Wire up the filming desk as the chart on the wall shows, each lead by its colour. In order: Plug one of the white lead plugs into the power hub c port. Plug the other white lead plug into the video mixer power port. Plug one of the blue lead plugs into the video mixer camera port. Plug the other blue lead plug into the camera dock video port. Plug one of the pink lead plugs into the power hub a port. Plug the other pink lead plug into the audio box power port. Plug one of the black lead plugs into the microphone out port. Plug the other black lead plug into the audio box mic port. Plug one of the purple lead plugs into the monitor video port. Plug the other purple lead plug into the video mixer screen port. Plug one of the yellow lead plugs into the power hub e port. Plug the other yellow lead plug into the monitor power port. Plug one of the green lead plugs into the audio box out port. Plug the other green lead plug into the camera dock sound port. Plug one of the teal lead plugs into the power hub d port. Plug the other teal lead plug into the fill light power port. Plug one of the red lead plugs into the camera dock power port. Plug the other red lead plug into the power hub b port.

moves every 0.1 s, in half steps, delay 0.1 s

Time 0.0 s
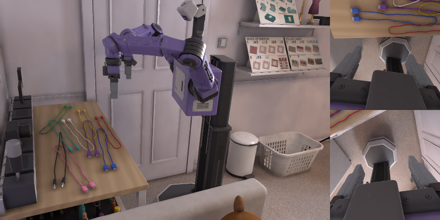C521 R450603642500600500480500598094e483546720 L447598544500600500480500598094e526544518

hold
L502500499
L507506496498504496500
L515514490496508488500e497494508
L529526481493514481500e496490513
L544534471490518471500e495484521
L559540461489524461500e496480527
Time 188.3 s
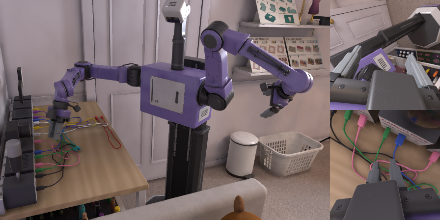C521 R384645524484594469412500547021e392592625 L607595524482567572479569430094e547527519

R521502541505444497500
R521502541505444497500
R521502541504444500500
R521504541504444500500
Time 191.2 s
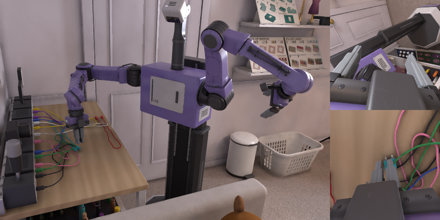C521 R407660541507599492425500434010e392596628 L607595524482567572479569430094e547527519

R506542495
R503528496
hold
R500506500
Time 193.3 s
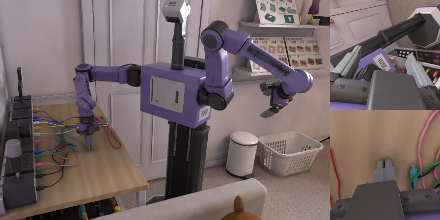C521 R417667545506600493425500434004e393597629 L607595524482567572479569430094e547527519

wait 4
Re501508502
hold
hold
hold
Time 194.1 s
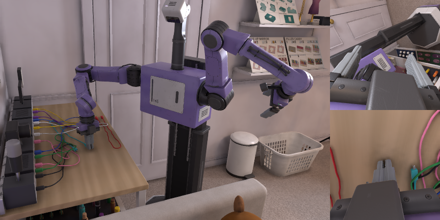C521 R417667545506600494425500434004e393598629 L607595524482567572479569430094e547527519

R500500500
hold
hold
R500500500500500500521
hold
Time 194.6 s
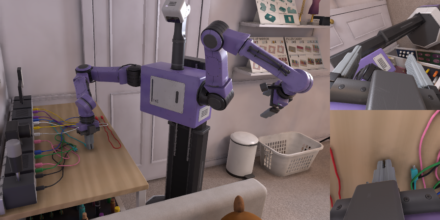C521 R417668545506600494425500434004e393598629 L607595524482567572479569430094e547527519

hold
hold
R500492500
R499476503
R496452506497500499500
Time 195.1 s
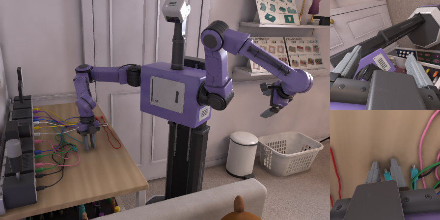C521 R417667545506600494425500434025e393598629 L607595524482567572479569430094e547527519

R492428511494500496500
R480420522487500491500
R466426535478500482500
R455446548472500476500
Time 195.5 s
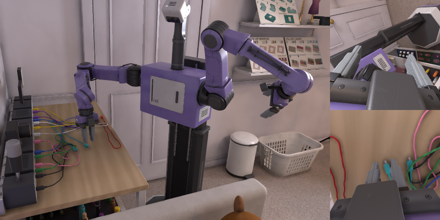C521 R416658547508599490425500434025e393596633 L607595524482567572479569430094e547527519

R452468551472500476500
R459484543478500480500
R473494527
hold
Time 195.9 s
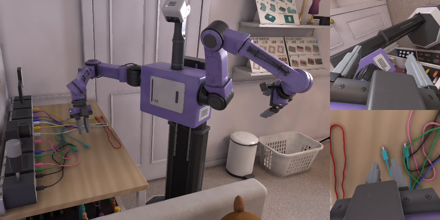C521 R409652554520595477425499434025e400594649 L607595524482567572479569430094e547527519

hold
hold
hold
R506524495500494500500
R511546490500490500500
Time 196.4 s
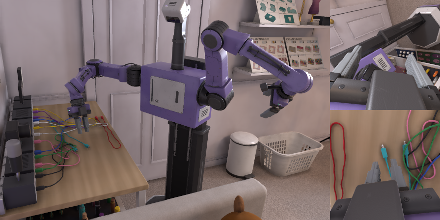C521 R408652555521595475425500434025e401594652 L607595524482567572479569430094e547527519

R517568485500486500500
R518576482500488500500
R516570483500490500500
R514556488
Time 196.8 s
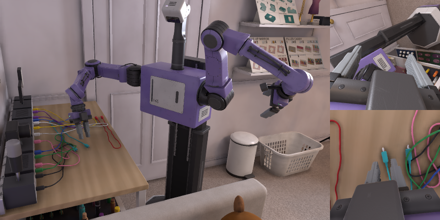C521 R410660553523595477429500430025e399595649 L607595524482567572479569430094e547527519

R510536493
hold
hold
hold
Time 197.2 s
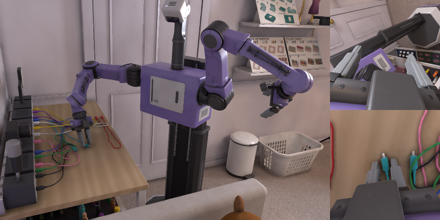C521 R412667552524595477430500428025e398597646 L607595524482567572479569430094e547527519

hold
R500500500500500500475
hold
hold
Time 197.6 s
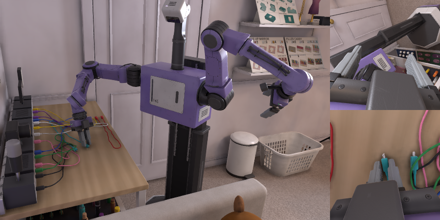C521 R412667551524595477430500428012e398597646 L607595524482567572479569430094e547527519

hold
R500498500
R498482501
R494462501500502500500
R490434503500508500500
R486416503500516500500
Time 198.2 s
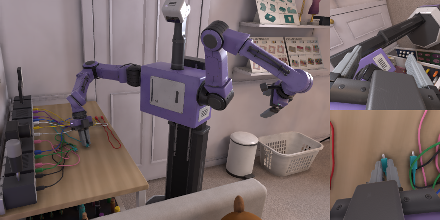C521 R411666552523595477430500428012e398596646 L607595524482567572479569430094e547527519

R480414505500528500500
R474422506500540500500
R467438510500548500500
R457450513500552500500
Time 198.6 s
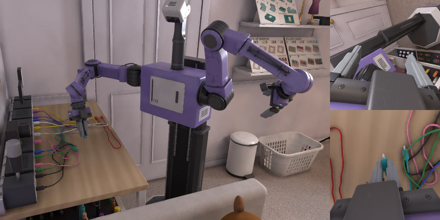C521 R409654552521595475423500437012e400595650 L607595524482567572479569430094e547527519

R450466516500552500500
R444476517500552500500
R440486519500554500500
R438492520500554500500
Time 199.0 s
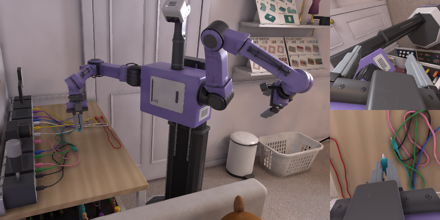C521 R402647554513595470409500459012e402594654 L607595524482567572479569430094e547527519

R436498524501554502500
R436500524501552502500
R436500524501552502500
R437500523500552500500
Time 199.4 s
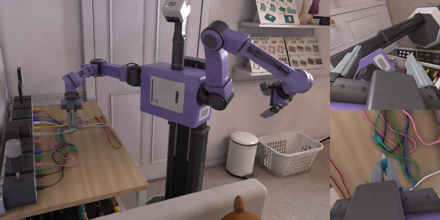C521 R393646557504595468401500486012e405594658 L607595524482567572479569430094e547527519

R437498523500554500500
R436498524500554500500
R437498525500554500500
R437500525500554500500
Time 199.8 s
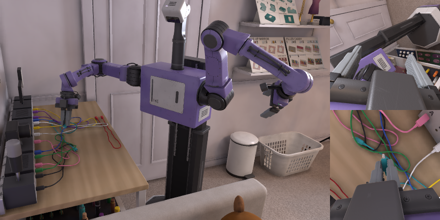C521 R383646561496595468401500513012e406595660 L607595524482567572479569430094e547527519

R437500525500554500500
R437500525501552502500
R437500525501552502500
R437498525501552502500
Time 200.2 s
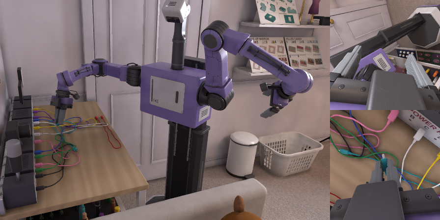C521 R374646564487595470408500540012e407595661 L607595524482567572479569430094e547527519

R437498525500554500500
R438500527500554500500
R438504524500554500500
R440508524500552500500
